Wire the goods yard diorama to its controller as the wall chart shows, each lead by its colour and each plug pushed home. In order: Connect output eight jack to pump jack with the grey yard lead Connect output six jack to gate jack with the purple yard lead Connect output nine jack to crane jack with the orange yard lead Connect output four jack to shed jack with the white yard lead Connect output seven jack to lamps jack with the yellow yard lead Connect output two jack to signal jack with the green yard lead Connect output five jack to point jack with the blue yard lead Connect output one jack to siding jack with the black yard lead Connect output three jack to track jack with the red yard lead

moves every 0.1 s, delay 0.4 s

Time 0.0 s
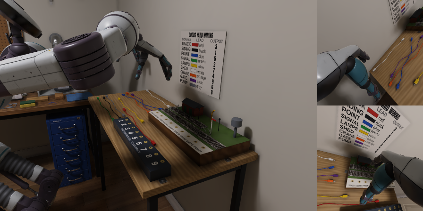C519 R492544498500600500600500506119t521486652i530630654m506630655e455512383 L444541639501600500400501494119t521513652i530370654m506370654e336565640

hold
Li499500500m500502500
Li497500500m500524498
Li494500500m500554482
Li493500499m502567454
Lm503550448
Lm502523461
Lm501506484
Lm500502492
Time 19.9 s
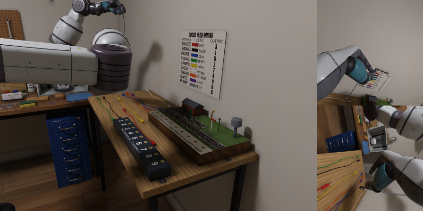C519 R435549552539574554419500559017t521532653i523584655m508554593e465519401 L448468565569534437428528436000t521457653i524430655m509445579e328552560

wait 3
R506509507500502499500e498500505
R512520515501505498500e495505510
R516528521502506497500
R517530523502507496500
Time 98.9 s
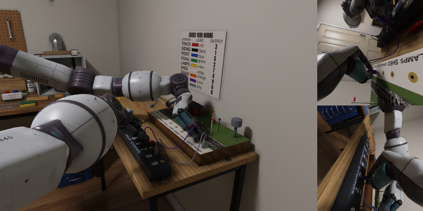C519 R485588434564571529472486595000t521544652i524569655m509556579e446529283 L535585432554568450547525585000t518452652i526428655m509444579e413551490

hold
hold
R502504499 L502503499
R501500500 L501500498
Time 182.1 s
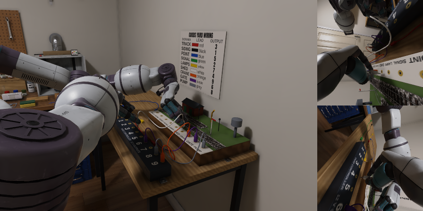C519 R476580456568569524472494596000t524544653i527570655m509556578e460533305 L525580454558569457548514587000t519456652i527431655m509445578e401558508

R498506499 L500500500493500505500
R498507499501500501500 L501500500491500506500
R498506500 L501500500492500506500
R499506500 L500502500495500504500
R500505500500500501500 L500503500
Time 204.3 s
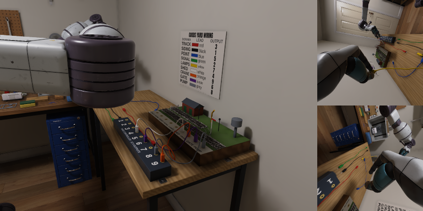C519 R448550498551575542436500577018t522531653i523584655m508555593e475511349 L437515601574567495493515599000t521455653i524429656m509444578e325531568

R492499532500495500500e499494531 L518485463505513495500e519497496
R491499536501495500500e497496535 L518477461503507497500
R490499539501495500500 L517468464
R490499540501494500500 L514458471
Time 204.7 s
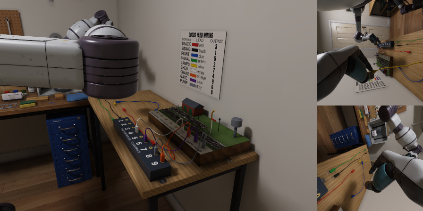C519 R445550511548575545432500573018t522531653i523584655m508555593e475510362 L444510585578560483518504598000t521455653i524429656m509444578e334532566

R490500539500494500500 L509452481
R490499540500494500500 L505446491
R491498539501495500500e491497537 L502446498
R491499536501495500500 L500450500
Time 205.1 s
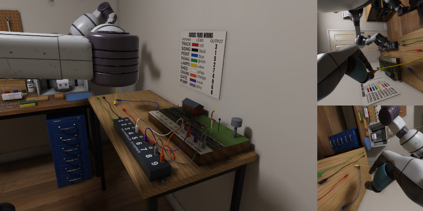C519 R441550528545575549426500568018t522531653i523584655m508555593e473509378 L451497571579559480524500597000t521455653i524429656m509444578e343528565

R492500531501495499500 L500457500e509468499
R493500525501496500500 L501464499e502468501
R496499516500498500500 L500476500e498476502
R498499507 L500489500
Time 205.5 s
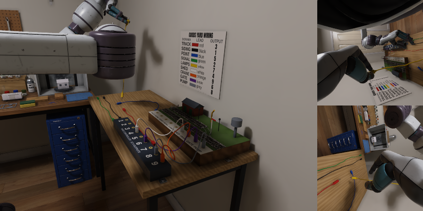C519 R436549544541575552421500562018t522531653i523584655m508555593e469508394 L453474568578558479525501597000t521455653i524429656m509444578e352515564

hold
hold
R501500500
hold
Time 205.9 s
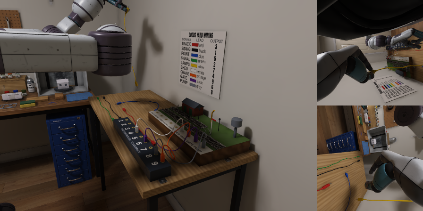C519 R434549552539575554419500559018t522531653i523584655m508555593e466509401 L453464568578559480525501597000t521455653i524429656m509444578e353504564

hold
Lt504485495
hold
hold
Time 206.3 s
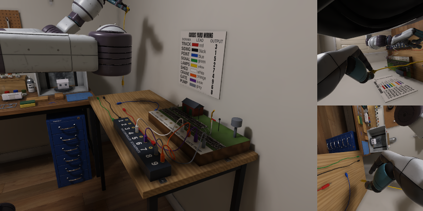C519 R434549552539575554419500559018t522531653i523584655m508555593e466509401 L453464568579558480524501597000t521455653i524429656m509444578e353505564

hold
hold
hold
hold
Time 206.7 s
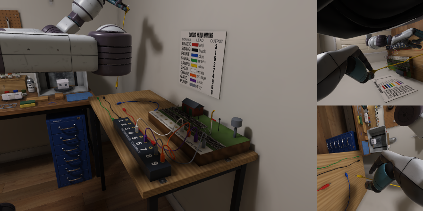C519 R434549552539575554419500559018t522531653i523584655m508555593e466509401 L453464568579558480524501597000t522455653i524429656m509444578e353505564

hold
hold
hold
hold
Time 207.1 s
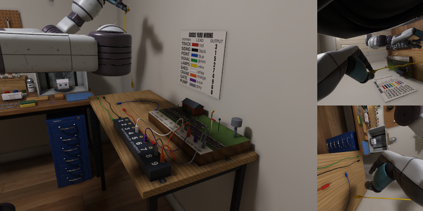C519 R434549552539575554419500559018t522531653i523584655m508555593e466509401 L453464568579558480524501597000t522455653i524429656m509444578e353505564

hold
hold
hold
hold
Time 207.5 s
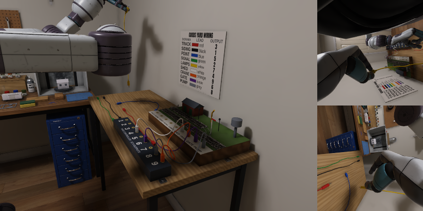C519 R434549552539575554419500559018t522531653i523584655m508555593e466509401 L453464568579558480524501597000t522455653i524429656m509444578e353505564

hold
hold
hold
hold
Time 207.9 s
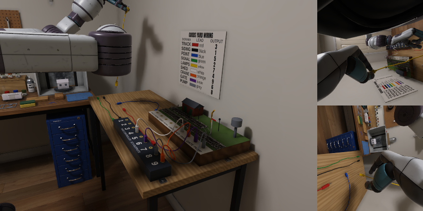C519 R434549552539575554419500559018t522531653i523584655m508555593e466509401 L453464568579558480524501597000t522455653i524429656m509444578e353505564

hold
hold
hold
hold
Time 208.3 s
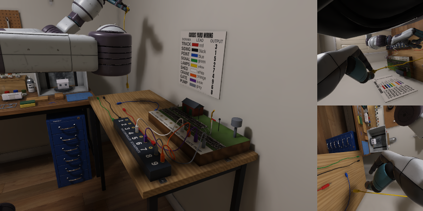C519 R434549552539575554419500559018t522531653i523584655m508555593e466509401 L453464568579558480524501597000t522455653i524429656m509444578e353505564

hold
hold
hold
hold
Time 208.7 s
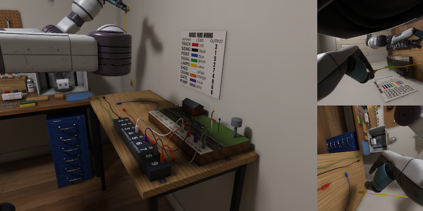C519 R434549552539575554419500559018t522531653i523584655m508555593e466509401 L453464568579558480524501597000t522455653i524429656m509444578e353505564

hold
hold
hold
hold
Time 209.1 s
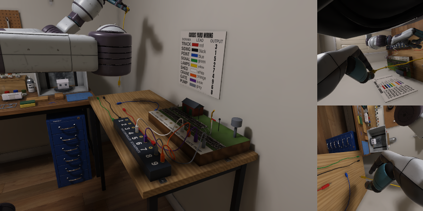C519 R434549552539575554419500559018t522531653i523584655m508555593e466509401 L453464568579558480524501597000t522455653i524429656m509444578e353505564

hold
hold
hold
hold
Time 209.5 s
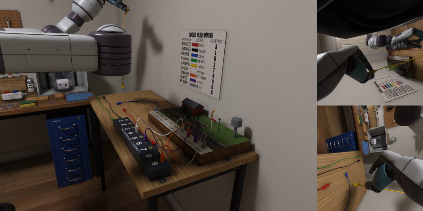C519 R434549552539575554419500559018t522531653i523584655m508555593e466509401 L453464568579558480524501597000t522455653i524429656m509444578e353505564

hold
hold
hold
hold
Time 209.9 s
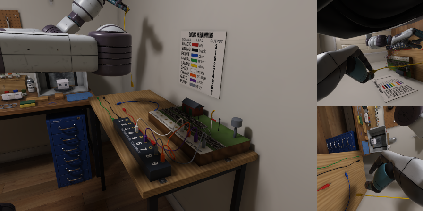C519 R434549552539575554419500559018t522531653i523584655m508555593e466509401 L453464568579558480524501597000t522455653i524429656m509444578e353505564

hold
hold
hold
hold
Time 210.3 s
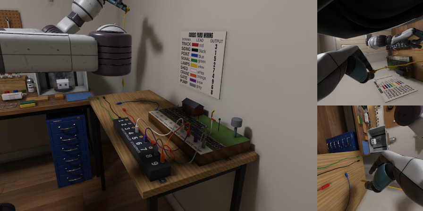C519 R434549552539575554419500559018t522531653i523584655m508555593e466509401 L453464568579558480524501597000t522455653i524429656m509444578e353505564

hold
hold
hold
Lt502485495
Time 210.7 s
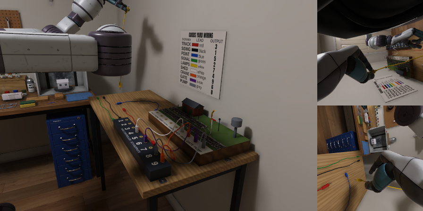C519 R434549552539575554419500559018t522531653i523584655m508555593e466509401 L453464568579558480524501597000t522455653i524429656m509444578e353505564

hold
hold
hold
hold
